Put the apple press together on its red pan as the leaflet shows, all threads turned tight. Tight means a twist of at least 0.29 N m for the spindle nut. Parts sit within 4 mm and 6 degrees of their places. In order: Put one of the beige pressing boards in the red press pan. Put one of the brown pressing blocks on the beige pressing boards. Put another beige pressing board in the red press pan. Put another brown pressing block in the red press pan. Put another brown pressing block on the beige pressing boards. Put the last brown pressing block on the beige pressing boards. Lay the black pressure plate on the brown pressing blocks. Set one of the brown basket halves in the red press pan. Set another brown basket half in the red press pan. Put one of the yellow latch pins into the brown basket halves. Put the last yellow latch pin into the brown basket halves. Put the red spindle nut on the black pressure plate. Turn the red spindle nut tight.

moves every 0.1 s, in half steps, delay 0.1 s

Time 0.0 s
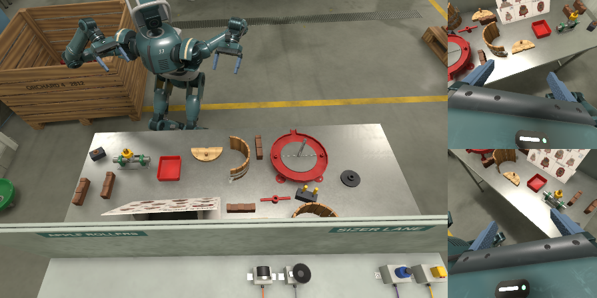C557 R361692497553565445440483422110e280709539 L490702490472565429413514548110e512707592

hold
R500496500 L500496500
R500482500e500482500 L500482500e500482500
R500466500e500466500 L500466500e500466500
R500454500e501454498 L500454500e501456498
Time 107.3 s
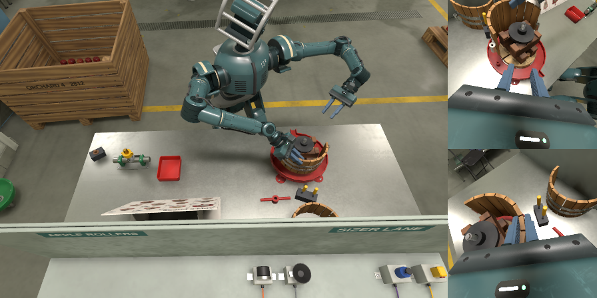C557 R571734379571560464455499411012e463673404 L608726435440561449435500576034e644706538

R500524512
R500528514502502494500
R501522513502502494500e499528490
R501518510
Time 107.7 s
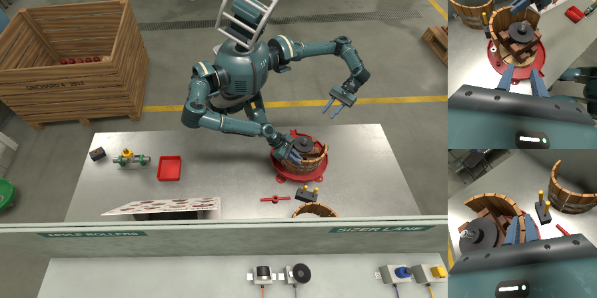C557 R571739382572558463453502412012e462680402 L608726435440561449435500576034e644706538

R500510507501500498500
R499504504
hold
hold
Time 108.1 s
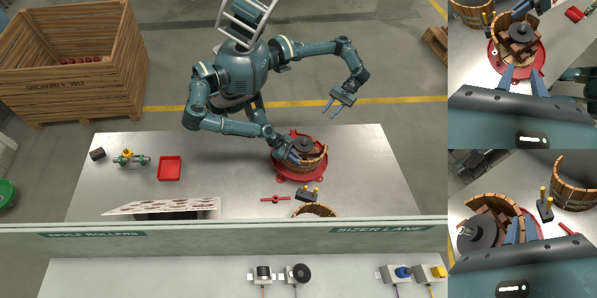C557 R571741383572558463453502412012e462681401 L608726435440561449435500576034e644706538

R500498500
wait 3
R499498502
R499500504
R499506504
R499510502
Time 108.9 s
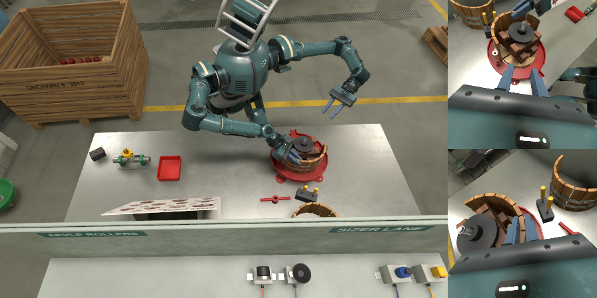C557 R571742383572558463453502412012e462682401 L608726435440561449435500576034e644706538

R500510500
R500506500
hold
hold
hold
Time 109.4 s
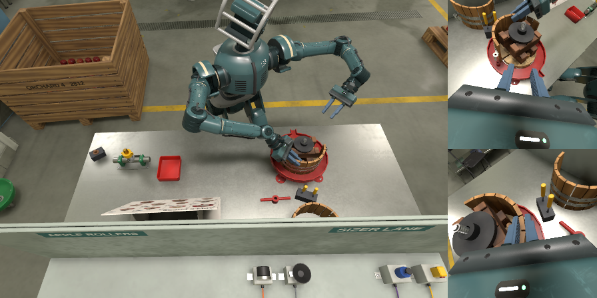C557 R571743383572558463453502412012e462683401 L608726435440561449435500576034e644706538

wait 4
R500502500500500500513
hold
hold
hold
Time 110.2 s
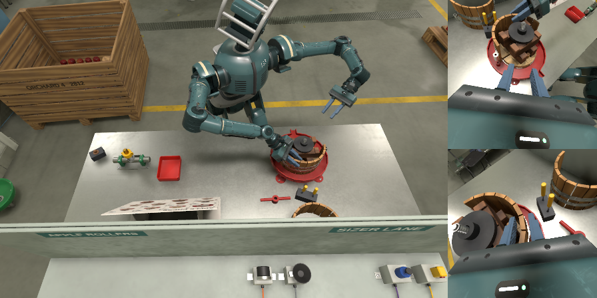C557 R571744383572559463453502412025e462683401 L608726435440561449435500576034e644706538

hold
hold
R492480505
R483460508
R478448507e476456515
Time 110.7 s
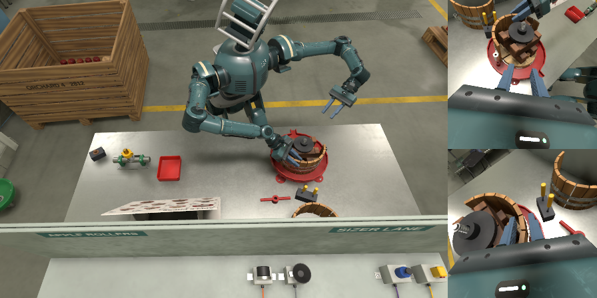C557 R570741384572558463453502412025e460680402 L608726435440561449435500576034e644706538

R475448502500500500509e474454519
R471456490e466462519
R465466480500498500500e463472516
R462476470e461480515
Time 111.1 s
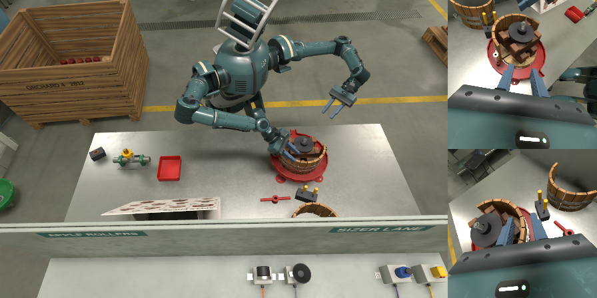C557 R564730383572558463453502412034e453672406 L608726435440561449435500576034e644706538

R460484467498496499500e457496510
R451494458498494499500e448514507
R442498450497494501500e439526506
R435502446497494501500e436538506
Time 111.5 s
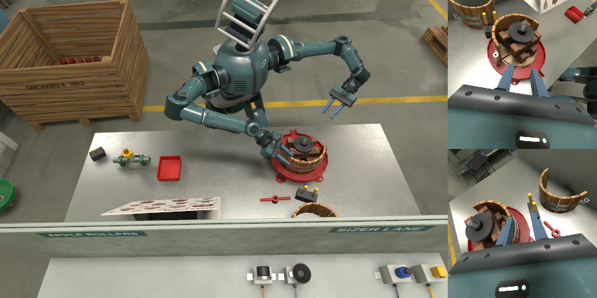C557 R554728375574558465456501410034e442674407 L608726435440561449435500576034e644706538

R437500447e441532509
R447500456500496500500
R463498469498496499500
R481500485
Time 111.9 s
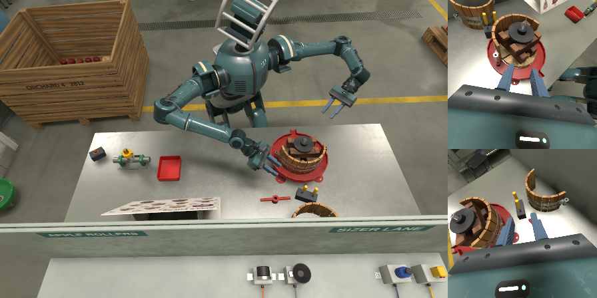C557 R542728365575557467459501409034e432680409 L608726435440561449435500576034e644706538

hold
hold
hold
B500500504
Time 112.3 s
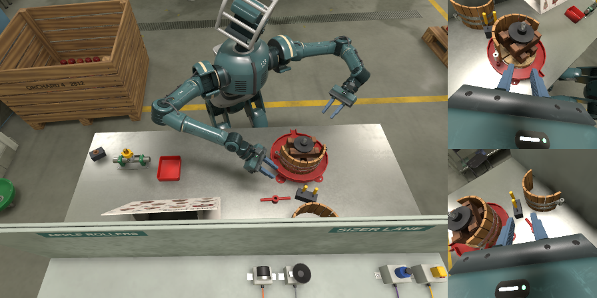C557 R540728364575557467460500408034e431681409 L608726435440561449435500576034e644706538

B499501515
B497502531
B495503546
B495503557
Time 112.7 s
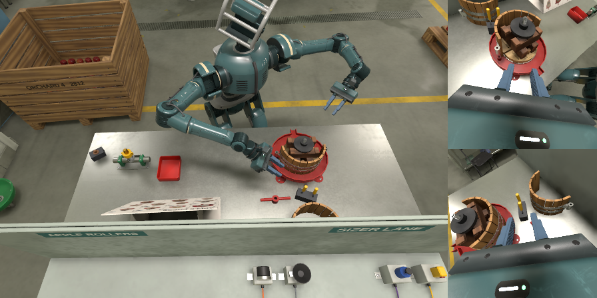C557 R553728368578557474468500405034e440681404 L614726445445561444429500570034e642706550

B494503565
B494504570
B494504570
B494504565
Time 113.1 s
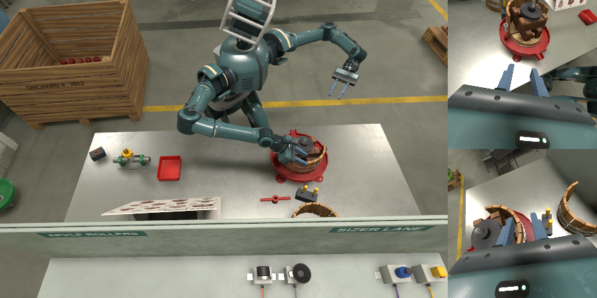C557 R582728383582557490488500401034e464681395 L626726471457561433416500554034e631706579

B495503556
B496502544
B497501529
B499501513
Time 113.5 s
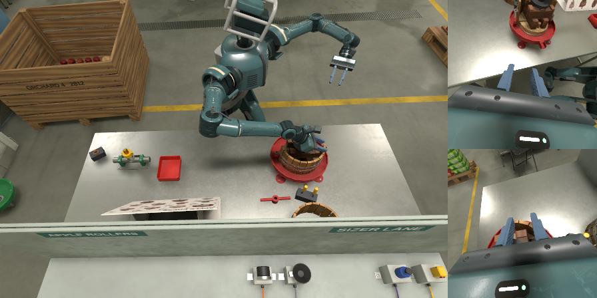C557 R599728396582557501502500400034e480681392 L630726489467561428409500542034e621706597

hold
hold
hold
hold
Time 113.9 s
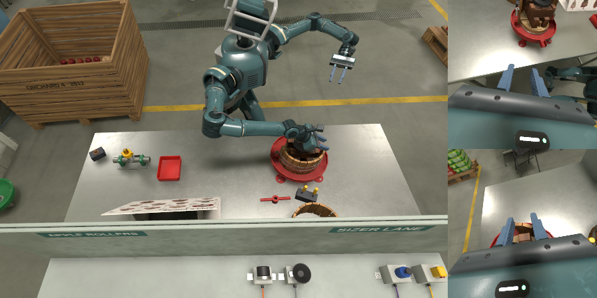C557 R599728396582557502502500400034e481681392 L630726489467561428409500542034e620706598

hold
R490500479500498500500
R479500455500496500500
R467500433500494500500
R460500419500494500500
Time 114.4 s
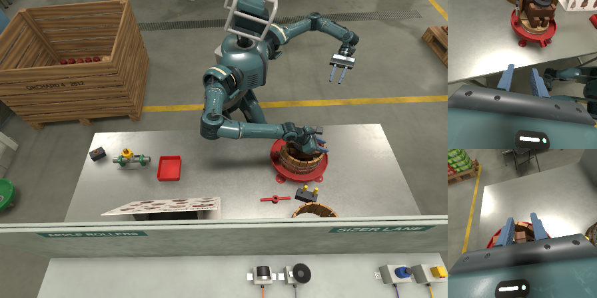C557 R596728390582557503504500400034e476686391 L631726490467561428409500542034e620706598

R457502412500492500500
R459504413500492500500
R461514417498492499500
R461522420498494499500
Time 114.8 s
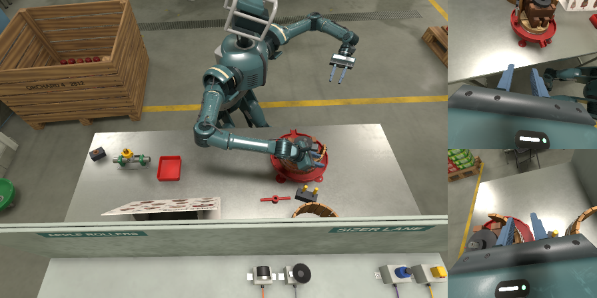C557 R587728371582557508509501400034e471695390 L631726490467561428409500542034e620706598

R461534420500494500500
R461542420500494500500e512522496
R464546424497494501500
R466542428497494501500
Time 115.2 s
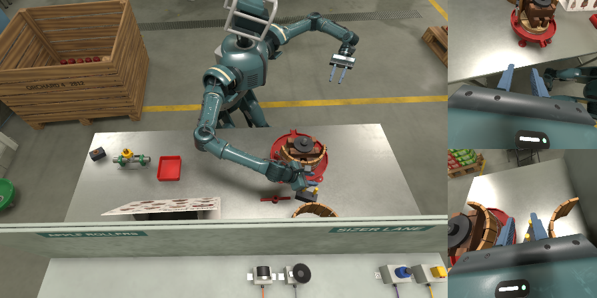C557 R578736354581557512514501401034e472701389 L631726490467561428409500542034e620706598

R472538441500494500500
R477530454500496500500
R485520469
R490512479
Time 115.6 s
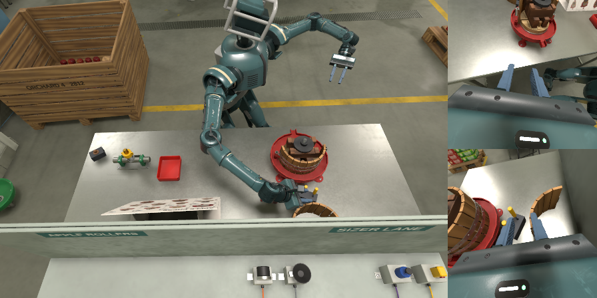C557 R572744342581557515518500402034e478705389 L631726490467561428409500542034e620706598

R497506491
hold
hold
hold
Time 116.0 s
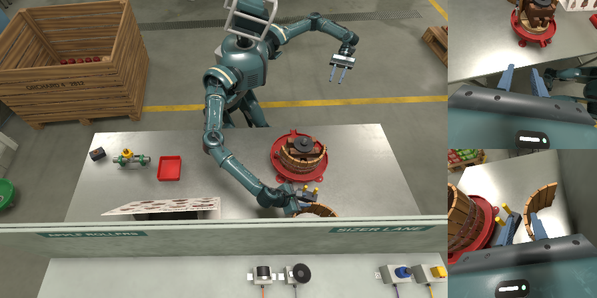C557 R572745340581557514517500402034e479705389 L631726490467561428409500542034e620706598

R498500499
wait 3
R510516499
R519532500
R526542500
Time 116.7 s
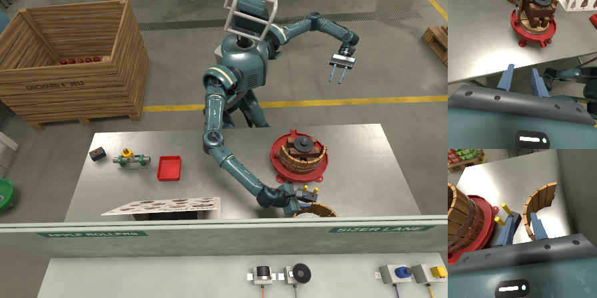C557 R573747340581557514517500402034e481707389 L630726490467561428409500542034e620706598

R528544501
R523540501
R516532501
R509518501
